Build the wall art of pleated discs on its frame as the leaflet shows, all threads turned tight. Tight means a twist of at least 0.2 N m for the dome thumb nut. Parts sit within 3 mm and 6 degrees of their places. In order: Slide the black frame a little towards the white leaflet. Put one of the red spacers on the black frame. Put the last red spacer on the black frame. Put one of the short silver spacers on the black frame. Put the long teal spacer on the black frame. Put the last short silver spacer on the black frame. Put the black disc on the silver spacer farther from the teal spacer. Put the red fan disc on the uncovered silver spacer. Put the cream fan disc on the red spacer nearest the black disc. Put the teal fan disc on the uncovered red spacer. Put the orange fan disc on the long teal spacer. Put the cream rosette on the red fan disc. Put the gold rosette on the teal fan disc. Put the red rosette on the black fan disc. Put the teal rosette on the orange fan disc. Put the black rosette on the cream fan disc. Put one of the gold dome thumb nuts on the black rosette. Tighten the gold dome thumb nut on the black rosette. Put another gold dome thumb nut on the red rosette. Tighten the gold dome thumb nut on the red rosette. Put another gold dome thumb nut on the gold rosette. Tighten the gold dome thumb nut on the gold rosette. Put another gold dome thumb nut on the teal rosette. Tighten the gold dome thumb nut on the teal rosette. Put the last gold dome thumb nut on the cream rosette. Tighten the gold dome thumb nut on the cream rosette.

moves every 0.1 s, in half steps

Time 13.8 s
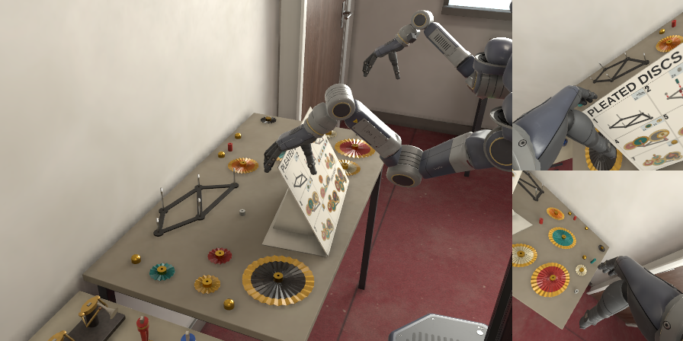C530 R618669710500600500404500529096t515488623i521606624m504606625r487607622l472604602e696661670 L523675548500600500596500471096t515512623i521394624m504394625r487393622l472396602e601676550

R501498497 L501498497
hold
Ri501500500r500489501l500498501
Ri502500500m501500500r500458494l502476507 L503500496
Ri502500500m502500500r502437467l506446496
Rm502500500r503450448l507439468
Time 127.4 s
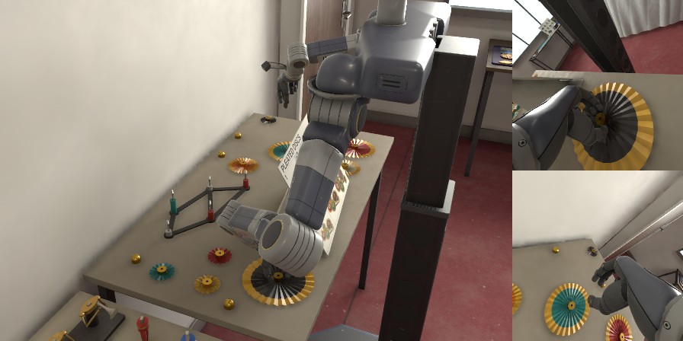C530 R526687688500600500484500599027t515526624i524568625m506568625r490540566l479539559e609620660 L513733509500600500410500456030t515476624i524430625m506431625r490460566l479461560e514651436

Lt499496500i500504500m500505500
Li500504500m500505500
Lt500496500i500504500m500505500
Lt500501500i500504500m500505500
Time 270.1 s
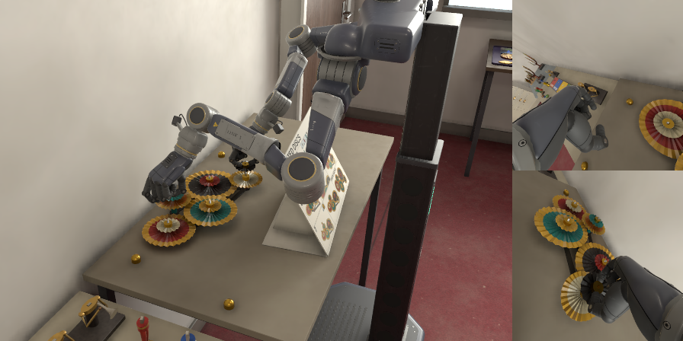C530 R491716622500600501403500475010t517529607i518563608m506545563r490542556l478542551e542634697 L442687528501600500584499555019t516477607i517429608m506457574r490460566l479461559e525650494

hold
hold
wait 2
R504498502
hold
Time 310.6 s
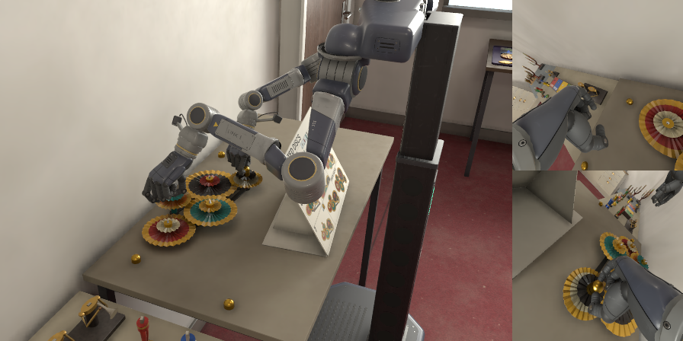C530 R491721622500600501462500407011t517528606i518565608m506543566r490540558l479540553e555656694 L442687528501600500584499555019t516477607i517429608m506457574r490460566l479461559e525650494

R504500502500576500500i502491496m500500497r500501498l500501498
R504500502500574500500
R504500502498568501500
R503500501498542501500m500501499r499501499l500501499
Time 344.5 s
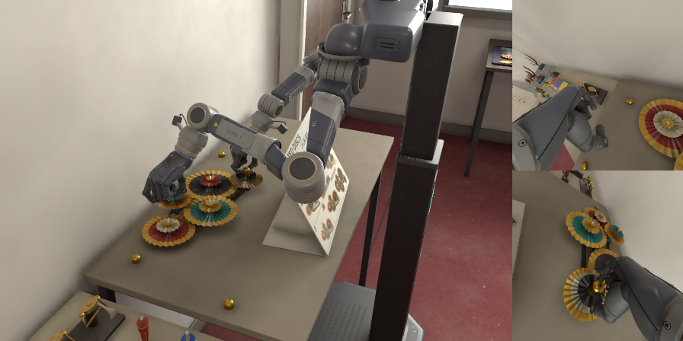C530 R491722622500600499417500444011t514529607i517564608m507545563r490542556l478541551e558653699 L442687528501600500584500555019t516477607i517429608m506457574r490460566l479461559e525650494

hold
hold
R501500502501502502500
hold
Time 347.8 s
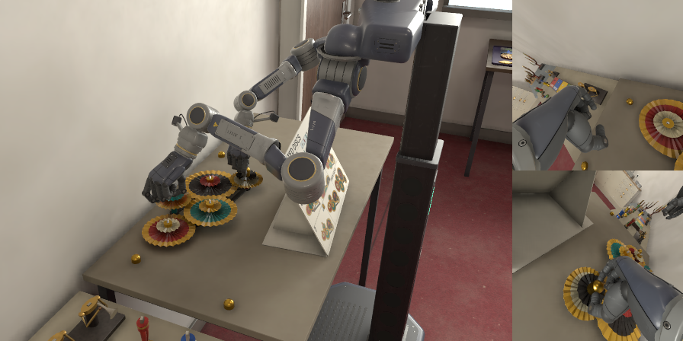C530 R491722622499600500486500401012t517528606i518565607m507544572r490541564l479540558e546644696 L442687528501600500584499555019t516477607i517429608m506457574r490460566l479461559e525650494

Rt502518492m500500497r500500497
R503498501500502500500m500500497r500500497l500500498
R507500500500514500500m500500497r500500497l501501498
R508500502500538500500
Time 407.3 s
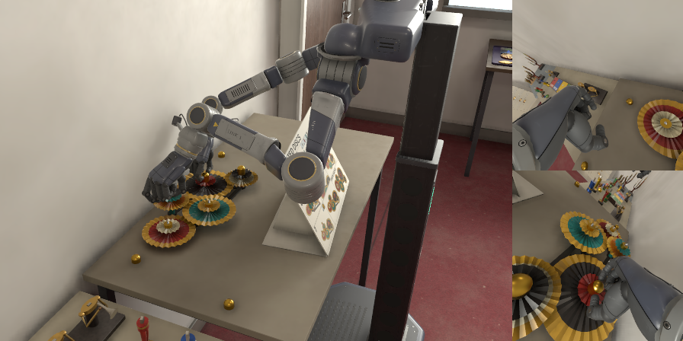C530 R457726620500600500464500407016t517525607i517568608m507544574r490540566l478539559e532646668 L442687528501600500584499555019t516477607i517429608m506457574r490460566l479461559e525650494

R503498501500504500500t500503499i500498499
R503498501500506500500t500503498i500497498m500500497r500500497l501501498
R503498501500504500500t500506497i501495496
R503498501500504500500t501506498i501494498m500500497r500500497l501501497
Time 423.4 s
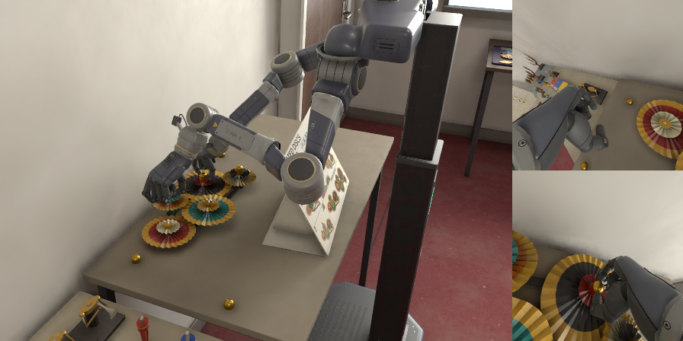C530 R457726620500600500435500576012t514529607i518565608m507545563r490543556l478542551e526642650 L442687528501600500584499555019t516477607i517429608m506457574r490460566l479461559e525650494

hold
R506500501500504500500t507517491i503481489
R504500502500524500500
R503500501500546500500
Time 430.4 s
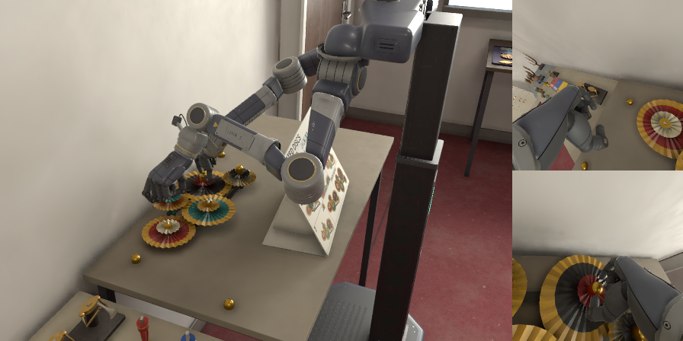C530 R457725620500600500455500589022t516521606i517573608m507543574r490540566l478539559e527643640 L442687528501600500584499555019t516477607i517429608m506457574r490460566l479461559e525650494

R507458522500502500500
R513458544500506500500
R517472570500508500500
R521486589500508500500
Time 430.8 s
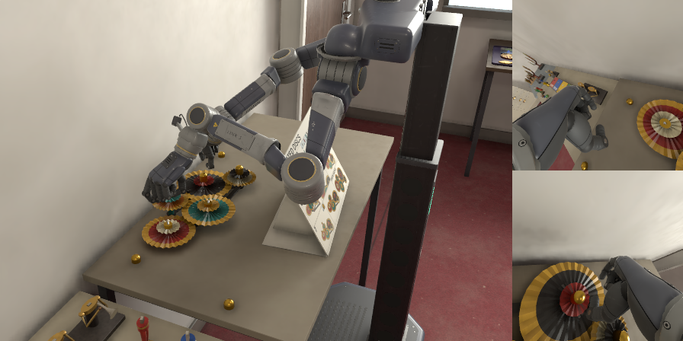C530 R458716629500600500459500591022t516521606i517573608m507543574r490540566l478539559e526640655 L442687527501600500584499555019t516477607i517429608m506457574r490460566l479461559e525650494

R523496597500510500500e514498587
R523500597500510500500e518498579
R524502594500510500500e523502571
R524506594500510500500e527504566
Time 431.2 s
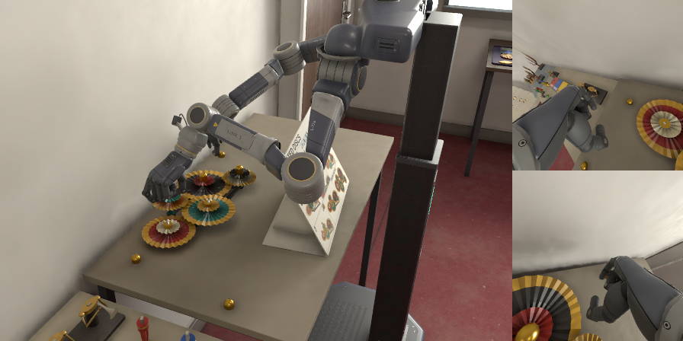C530 R462716648500600500464500593022t516521606i516573608m507543574r490540566l478539559e530640673 L442687528501600500584499555019t516477607i517429608m506457574r490460566l479461559e525650494

R525510596500510500500e528504561
R524512594500510500500e529502555
R521514587500510500500
R519516576500508500500
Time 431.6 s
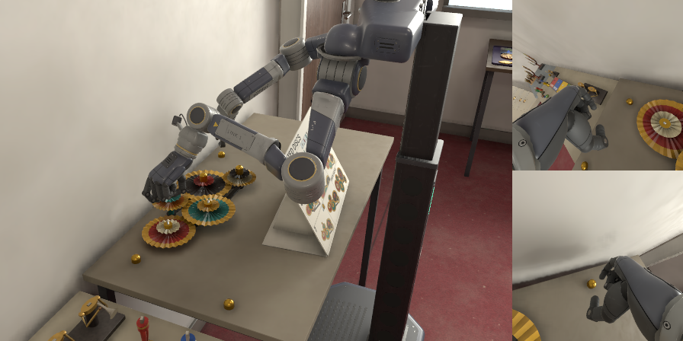C530 R468719671500600500473500596022t516521606i517573608m507543574r490540566l478539559e537641686 L442687528501600500584499555019t516477607i517429608m506457574r490460566l479461559e525650494

R515518555500506500500
R510518537500504500500
R505510518
hold
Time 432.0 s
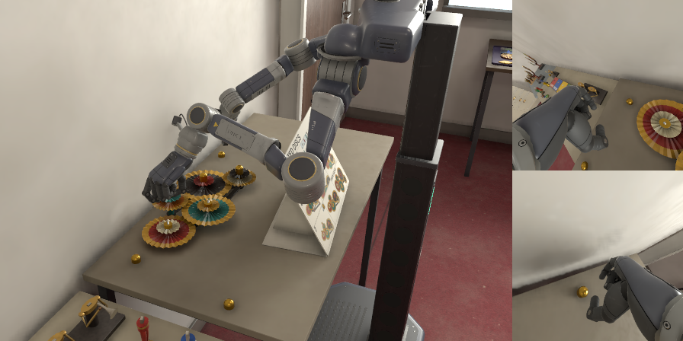C530 R470723680500600500476500597022t516521606i516573608m507543574r490540566l478539559e540643690 L442687528501600500584499555019t516477607i517429608m506457574r490460566l479461559e525650494

hold
hold
R503512501
R500526500
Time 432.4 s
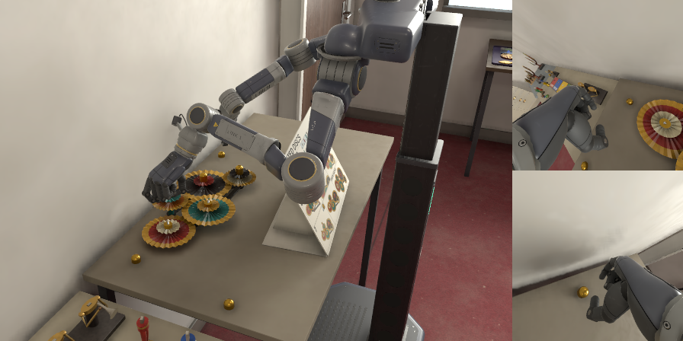C530 R469724680500600500476500597022t516521606i516573608m507543574r490540566l478539559e540643689 L442687528501600500584499555019t516477607i517429608m506457574r490460566l479461559e525650494

R499542498
R499552498e489520469
R502546499
R501532502
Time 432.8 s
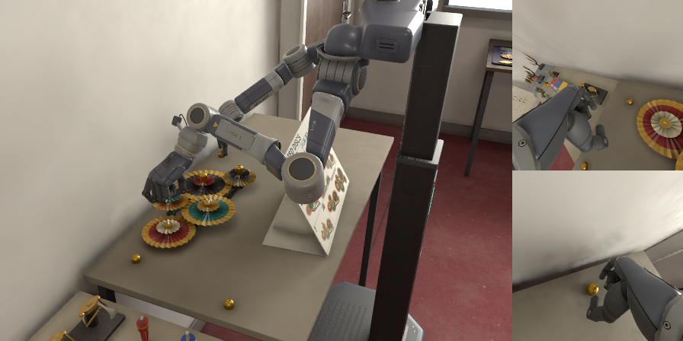C530 R469734679500600500476500597022t516521606i517573608m507543574r490540566l478539559e539647684 L442687528501600500584499555019t516477607i517429608m506457574r490460566l479461559e525650494

R503522501
R503514501
hold
hold
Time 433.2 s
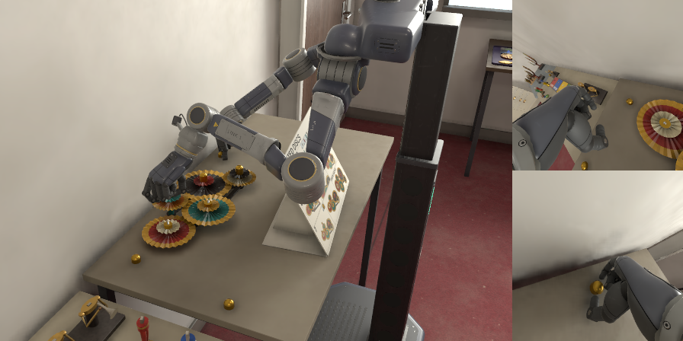C530 R469738679500600500476500597022t516521606i516573608m507543574r490540566l478539559e539649682 L442687528501600500584499555019t516477607i517429608m506457574r490460566l479461559e525650494

hold
Rt501508500i501492500
Rt501512500i501488500
Ri502488500
Rt500502500i500499500
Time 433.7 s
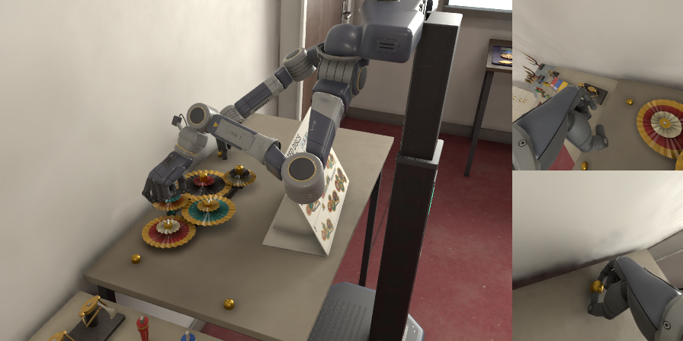C530 R469738679500600500476500597011t517528607i517565609m507543574r490540566l478539559e539649682 L442687528501600500584499555019t516477607i517429608m506457574r490460566l479461559e525650494

Rt500497498i501498497
Rt500500497i501495496m500500497r500500497l501500498
R503500501t500504497i501492496
Ri501495498m500500497r500500497l501500497
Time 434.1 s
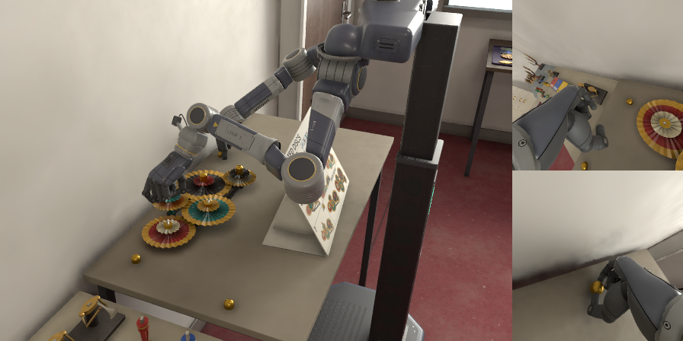C530 R469738679500600500476500597012t517527606i518564607m507543572r490540564l479539558e539649682 L442687528501600500584499555019t516477607i517429608m506457574r490460566l479461559e525650494

Rt501507498i501492498m500500497r500500497
Rm500500497r500500497l500500498
Rm500500497r500500497l500500498
Rm500500497r500500497l500500498
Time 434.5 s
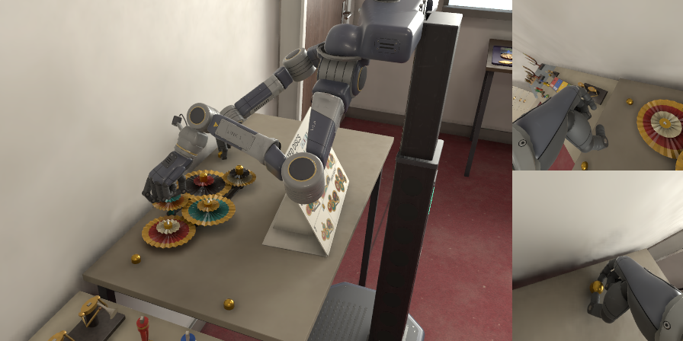C530 R469738679500600500476500597011t518528606i518564608m507543568r490540560l479540555e539649682 L442687528501600500584499555019t516477607i517429608m506457574r490460566l479461559e525650494

hold
Rm500500497r500501498l500501498
R503496501
R503482498
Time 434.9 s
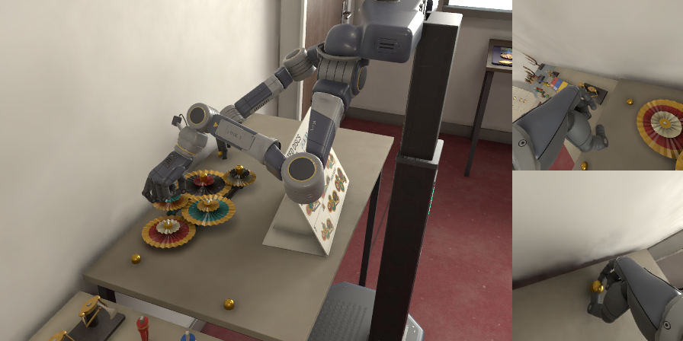C530 R469737679500600500476500597011t518528607i517564608m507543564r491541558l479540553e539649682 L442687528501600500584499555019t516477607i517429608m506457574r490460566l479461559e525650494

R504464492501496502500i502491496m500501498r499501499l500501498
R506456477501486502500
R510452460500474500500
R514454448500468500500m500501500r500501499e501474523
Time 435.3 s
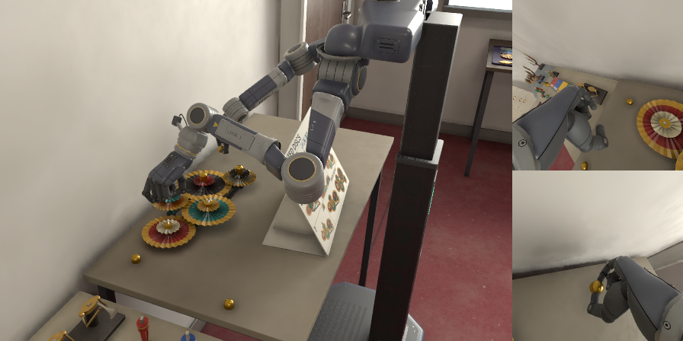C530 R470728673500600500463500593012t518528607i518564608m507544563r490541557l478541551e540646687 L442687528501600500584499555019t516477607i517429608m506457574r490460566l479461559e525650494

R512456442500464500500e498472518
R513458439499464498500e497476514
R513460439500464500500e496478512
R513462439500462500500
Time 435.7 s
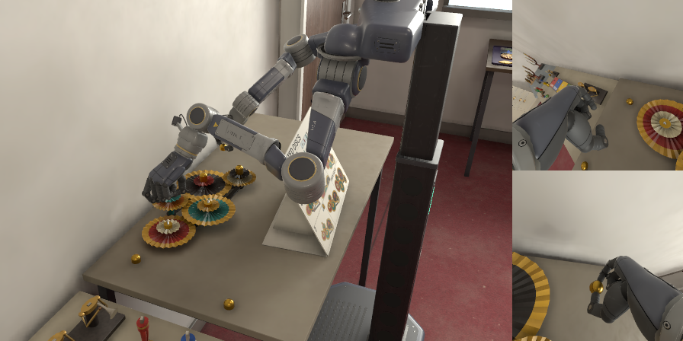C530 R472719659500600501438499579012t518528607i518564608m507545563r490542556l478541551e540640691 L442687527501600500584499555019t516477607i517429608m506457574r490460566l479461559e525650494

R513464439500464500500
R513464439500464500500
R514466441500464500500
R512470446499466498500e490478499
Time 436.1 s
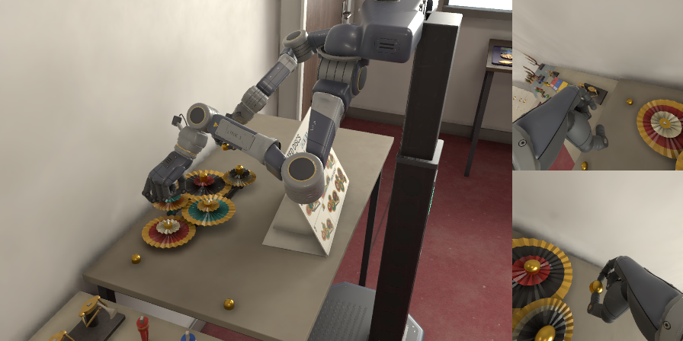C530 R475711645500600501419499559012t518528607i518564608m507545563r490542556l478541551e539636692 L442687528501600500584499555019t516477607i517429608m506457574r490460566l479461559e525650494

R510476453499470498500e489478498
R508486461498478501500e492488496
R507492474498484501500
R506496487
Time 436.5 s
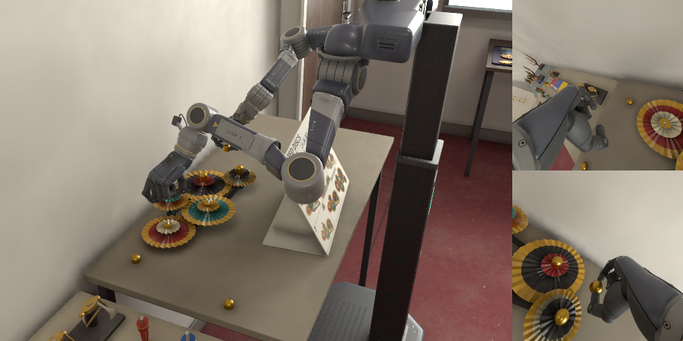C530 R476709638500600500411500545012t518528607i518564608m507545563r490542556l478541551e537633691 L442687528501600500584499555019t516477607i517429608m506457574r490460566l479461559e525650494

R503498498500498500500
R503498501
hold
hold
B499506500
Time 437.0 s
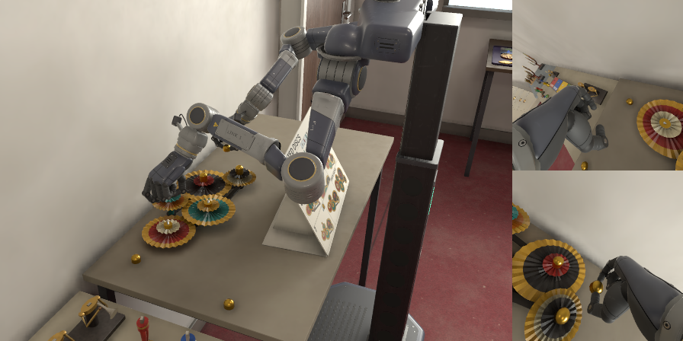C530 R476709638500600500411500545012t518528607i518564608m507545563r490542556l478541551e537633691 L442687527501600500584499555019t516477607i517429608m506457574r490460566l479461559e525650494

B496516500
B494527500
B492537500
B490546500
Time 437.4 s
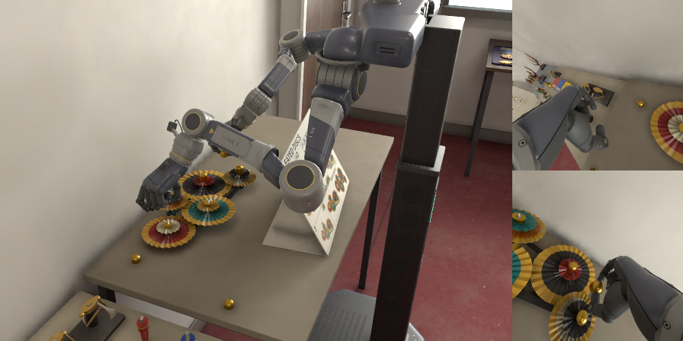C530 R474709628500600500411500545012t518528607i518564608m507545563r490542556l478541551e534633680 L440686518501600499584500555019t516477607i517429608m506457574r490460566l479461559e523650483

B488552500
B488555500
B488555500
B488554500
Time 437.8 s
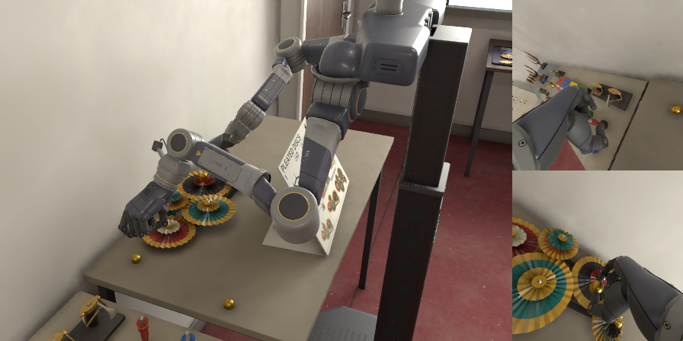C530 R468709600500600501411500545012t518528607i518564608m507545563r490542556l478541551e530633656 L434687489501600500584499555019t516477607i517429608m506457574r490460566l479461559e518650459

B489550500
B490545500
B492537501
B494527501
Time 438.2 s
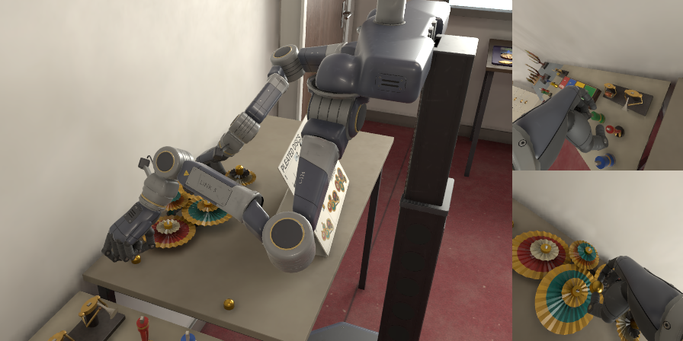C530 R464709581500600501411500545012t518528607i518564608m507545563r490542556l478541551e526633636 L430687470501600500584499555019t516477607i517429608m506457574r490460566l479461559e514650439

B496516500
B498506499
hold
hold
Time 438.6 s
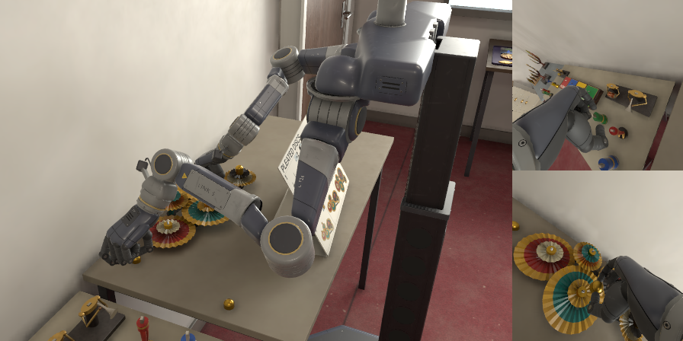C530 R464709579500600500411500545012t518528607i518564608m507545563r490542556l478541551e525633632 L430686469501600500584500555019t516477607i517429608m506457574r490460566l479461559e513650435

hold
hold
hold
hold
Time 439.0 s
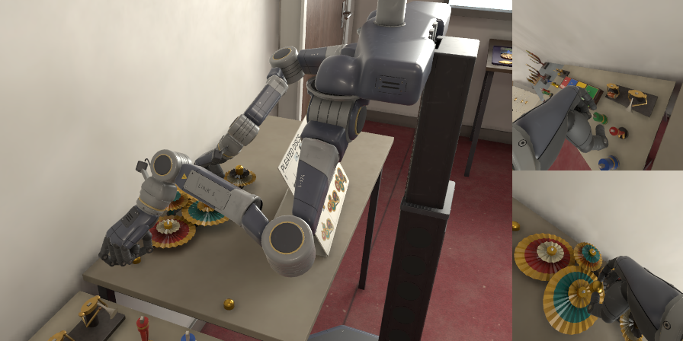C530 R464709578500600501411500545012t518528607i518564608m507545563r490542556l478541551e525633632 L430687468501600500584499555019t516477607i517429608m506457574r490460566l479461559e514650435

hold
hold
R501514502
R502530499
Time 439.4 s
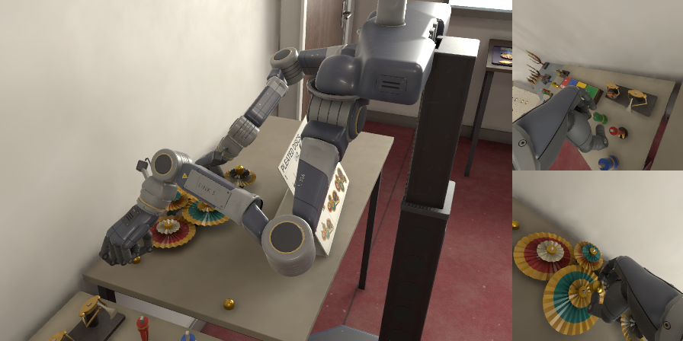C530 R464710579500600500411500545012t518528607i518564608m507545563r490542556l478541551e525634632 L430687469501600500584500555019t516477607i517429608m506457574r490460566l479461559e513650435

R502536499
R503532501498500501500
R504518502
R504504502 L503498501
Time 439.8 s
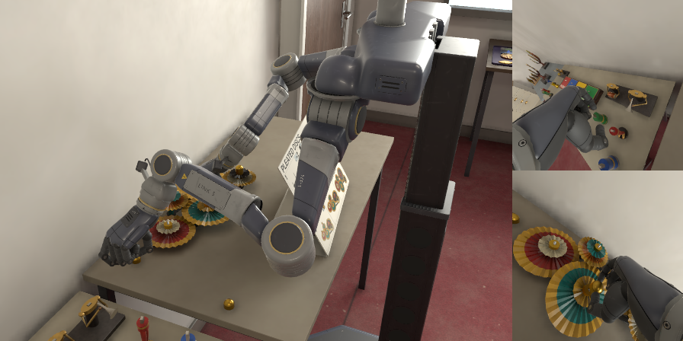C530 R464717578500600500411500545012t518528607i518564608m507545563r490542556l478541551e526638630 L430687468501600500584499555019t516477607i517429608m506457574r490460566l479461559e513650435

hold
hold
R502500499
R502504499
R501506497
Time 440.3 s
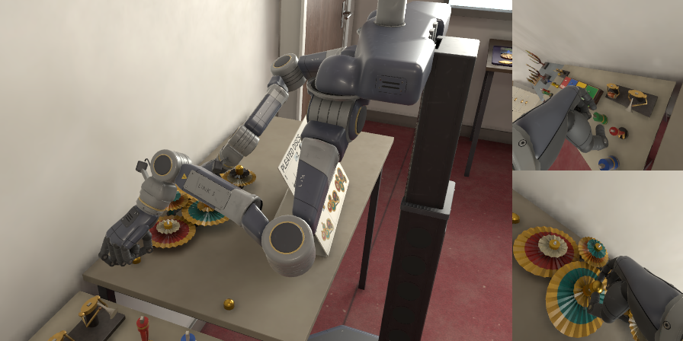C530 R464717578500600500411500545012t518528607i518564608m507545563r490542556l478541551e526638630 L430687468501600500584499555019t516477607i517429608m506457574r490460566l479461559e514650435

R500508500e493496493
R501508502500500500500e496500493
R503506501e499504496
R503506501
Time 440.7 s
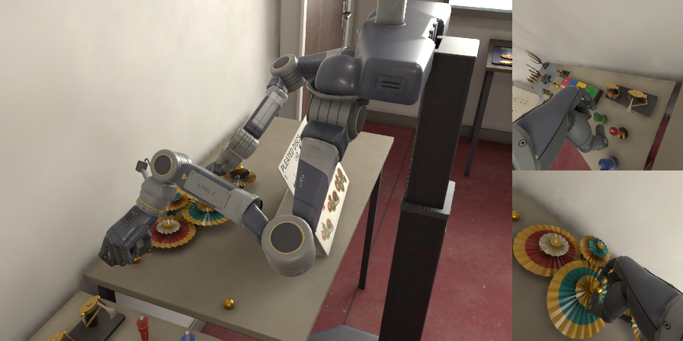C530 R463719578500600500411500545012t518528607i518564608m507545563r490542556l478541551e525638629 L430687468501600500584499555019t516477607i517429608m506457574r490460566l479461559e514650435

R503506501500500500500
R503506501
R503504501
R503504501
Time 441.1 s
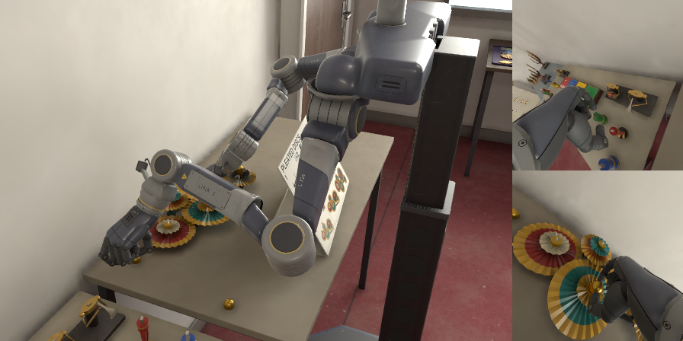C530 R463721578500600500411500545012t518528607i518564608m507545563r490542556l478541551e525639629 L430687468501600500584499555019t516477607i517429608m506457574r490460566l479461559e514650435

hold
hold
R503500501500542500500e485516467
R503500501500584500500
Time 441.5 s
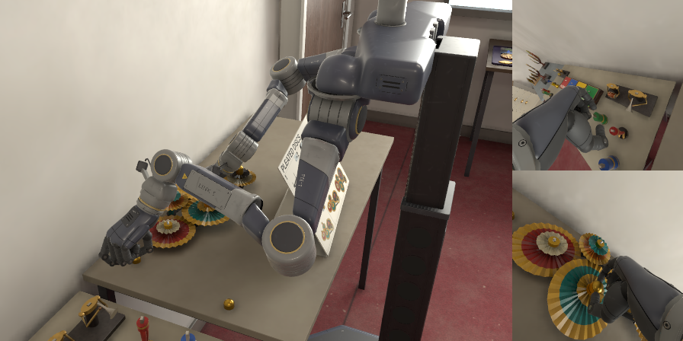C530 R464721578500600500417500556012t518528607i518564608m507545563r490542556l478541551e524641626 L430687468501600500584500555019t516477607i517429608m506457574r490460566l479461559e514650435

R503502498500598500500e473532415
R503502498500598500500
R503500498500600500500
R503500498499600498500e478508404
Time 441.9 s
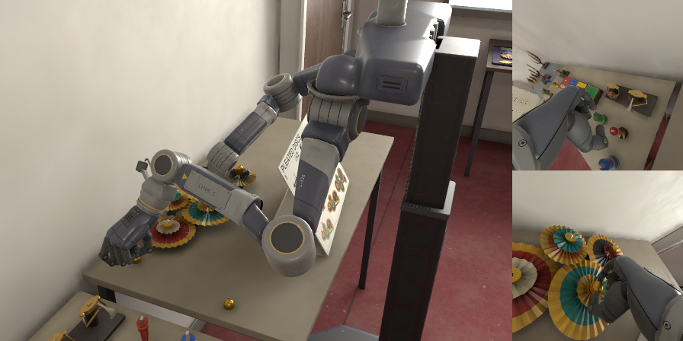C530 R464721578500600500477500597012t517528607i518564608m507545563r490542556l478541551e519647608 L430687468501600500584500555019t516477607i517429608m506457574r490460566l479461559e513650435

R502502499499594498500
R502502499500588500500
R502500499500560500500
R502500499500526500500
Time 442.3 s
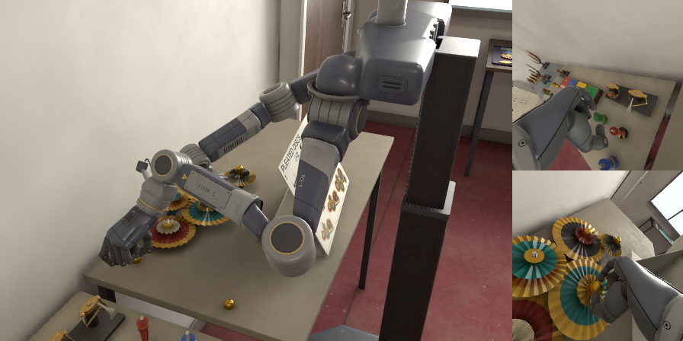C530 R464721577500600500536500593012t517528606i518565608m507545563r490542556l478541551e516646591 L430687468501600500584500555019t516477607i517429608m506457574r490460566l479461559e513650435

hold
hold
R503498501500500500500
hold
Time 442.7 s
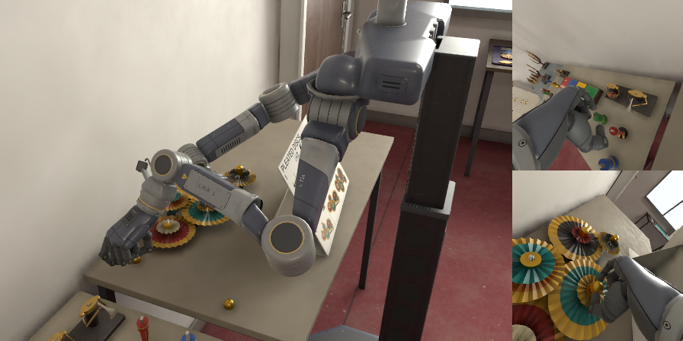C530 R464721577500600500539500592012t517528606i518565608m507545563r490542556l478541551e516646589 L430687468501600500584500555019t516477607i517429608m506457574r490460566l479461559e513650435

L503498501
hold
hold
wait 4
R503500501500498500500t501503499i501494497r500501500
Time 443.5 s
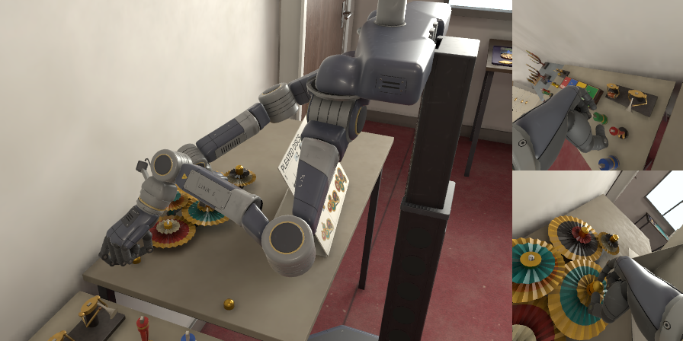C530 R464721577501600500539499592012t517528606i518565608m507545563r490542556l478541551e516646589 L430687468501600500584499555019t516477607i517429608m506457574r490460566l479461559e514650435

R503502501500490500500t500501500i500499500r500501500
R501502502498458501500t500499500i500501500r500499500
R501500504498426501500t500497500i500502500r500499500
R503500505500410500500t499495500i500503499e516506586
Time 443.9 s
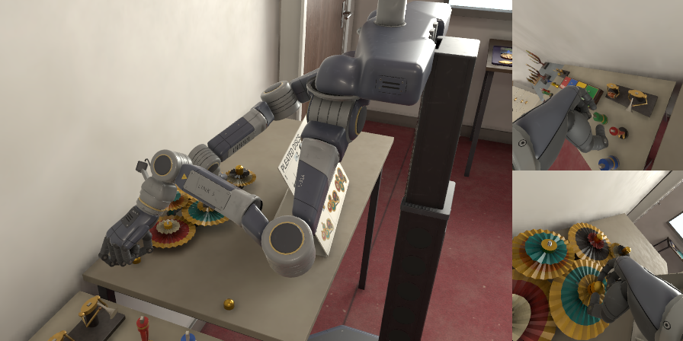C530 R464721577500600500509500600014t518527607i518567608m507545563r490542556l478541551e518648599 L430687468501600500584499555019t516477607i517429608m506457574r490460566l479461559e514650435

R502500503500402500500t499495500i500505500m500499502r500500501l500499501
R502500503500398500500t499497500i499504500m500499505r500498503l501498503e522488591
R503498501500398500500t500499500i499502500m500498507r500499506l501498505
R503498501500398500500t500501500m500499507e528472587
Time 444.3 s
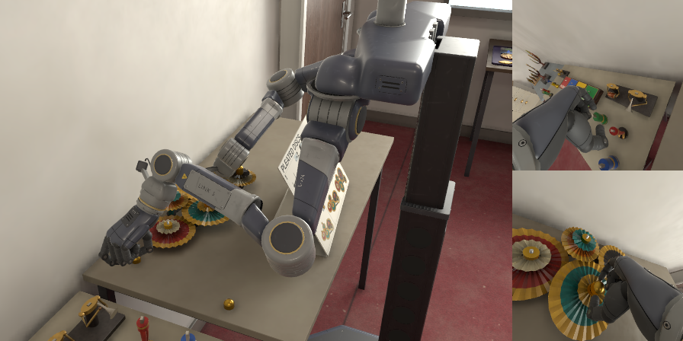C530 R464721578500600500438500578020t517522607i517571608m507544568r490540560l479539554e523646618 L430687468501600500584499555019t516477607i517429608m506457574r490460566l479461559e514650435

R501498502500398500500m500500506r500500503
R499500503498398501500r500500502l500501503e529456577
R498500501497398499500r500500502
R500498500499400498500r500500502l500500503e509434547
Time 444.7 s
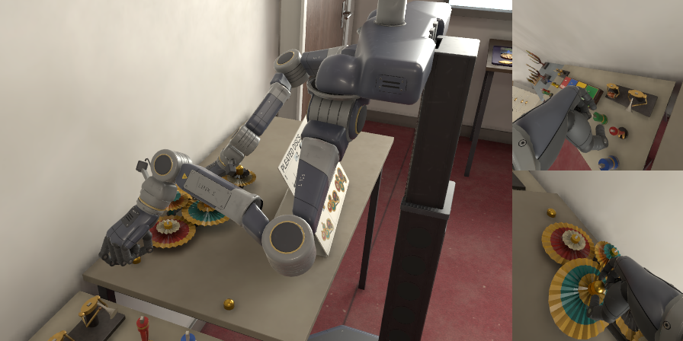C530 R463722578501600500400501502019t517523607i517571608m507544574r490540564l479540558e529636635 L430687468501600500584499555019t516477607i517429608m506457574r490460566l479461559e514650435

R501498497497400499500r500500502e484410520
R497496499498428501500r500500502
R496494501498470504500m500500501
R499496498498494501500
